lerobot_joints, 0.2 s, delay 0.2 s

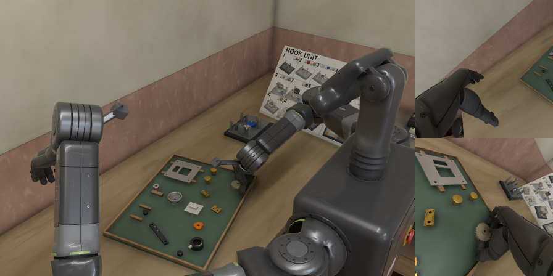R joints 82 40 -100 122 45 -104 128, 417 -190 6, 0 0 -100, 71 -71 0, 30, tips 16 16 107, 16 78 107, 6 44 75, -10 40 66, -21 39 59. L joints 88 57 -42 101 71 -105 33, 480 334 325, 0 0 -100, -100 0 0, 96, tips 15 12 123, 21 -106 124, 4 -106 125, -13 -107 122, -28 -104 102. Torso joints 289. Base. Camera -129 634 845, 53 -65 -55, -78 -63 -1
{"right_j1.pos": 82.3, "right_j2.pos": 40.4, "right_j3.pos": -100.0, "right_j4.pos": 122.1, "right_j5.pos": 45.4, "right_j6.pos": -103.7, "right_j7.pos": 127.6, "right_grip.pos": 32, "right_thumb_x.pos": 16.0, "right_thumb_y.pos": 15.7, "right_thumb_z.pos": 106.9, "right_index_x.pos": 16.1, "right_index_y.pos": 78.4, "right_index_z.pos": 107.3, "right_middle_x.pos": 5.7, "right_middle_y.pos": 43.7, "right_middle_z.pos": 74.7, "right_ring_x.pos": -9.7, "right_ring_y.pos": 39.9, "right_ring_z.pos": 65.8, "right_little_x.pos": -21.4, "right_little_y.pos": 38.8, "right_little_z.pos": 59.0, "left_j1.pos": 88.1, "left_j2.pos": 57.1, "left_j3.pos": -41.6, "left_j4.pos": 101.5, "left_j5.pos": 71.1, "left_j6.pos": -105.0, "left_j7.pos": 32.7, "left_grip.pos": 100, "left_thumb_x.pos": 15.1, "left_thumb_y.pos": 12.0, "left_thumb_z.pos": 123.1, "left_index_x.pos": 21.1, "left_index_y.pos": -105.7, "left_index_z.pos": 124.2, "left_middle_x.pos": 4.0, "left_middle_y.pos": -106.2, "left_middle_z.pos": 125.3, "left_ring_x.pos": -12.5, "left_ring_y.pos": -106.9, "left_ring_z.pos": 121.5, "left_little_x.pos": -28.1, "left_little_y.pos": -104.4, "left_little_z.pos": 102.2, "t1.pos": 288.9, "forward.pos": 0.0, "left.pos": 0.0, "turn_left.pos": 0.0}

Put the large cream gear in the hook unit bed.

{"right_j1.pos": 82.3, "right_j2.pos": 40.5, "right_j3.pos": -100.0, "right_j4.pos": 122.1, "right_j5.pos": 45.4, "right_j6.pos": -103.7, "right_j7.pos": 127.6, "right_grip.pos": 24, "right_thumb_x.pos": 16.0, "right_thumb_y.pos": 20.7, "right_thumb_z.pos": 105.9, "right_index_x.pos": 17.1, "right_index_y.pos": 72.3, "right_index_z.pos": 107.3, "right_middle_x.pos": 5.7, "right_middle_y.pos": 43.7, "right_middle_z.pos": 74.8, "right_ring_x.pos": -9.7, "right_ring_y.pos": 39.9, "right_ring_z.pos": 65.6, "right_little_x.pos": -21.3, "right_little_y.pos": 38.9, "right_little_z.pos": 58.8, "left_j1.pos": 88.1, "left_j2.pos": 57.1, "left_j3.pos": -41.6, "left_j4.pos": 101.5, "left_j5.pos": 71.1, "left_j6.pos": -105.0, "left_j7.pos": 32.7, "left_grip.pos": 100, "left_thumb_x.pos": 15.1, "left_thumb_y.pos": 12.0, "left_thumb_z.pos": 123.1, "left_index_x.pos": 21.1, "left_index_y.pos": -105.7, "left_index_z.pos": 124.2, "left_middle_x.pos": 4.0, "left_middle_y.pos": -106.2, "left_middle_z.pos": 125.3, "left_ring_x.pos": -12.5, "left_ring_y.pos": -106.9, "left_ring_z.pos": 121.5, "left_little_x.pos": -28.1, "left_little_y.pos": -104.4, "left_little_z.pos": 102.2, "t1.pos": 288.9, "forward.pos": 0.0, "left.pos": -0.2, "turn_left.pos": 0.0}
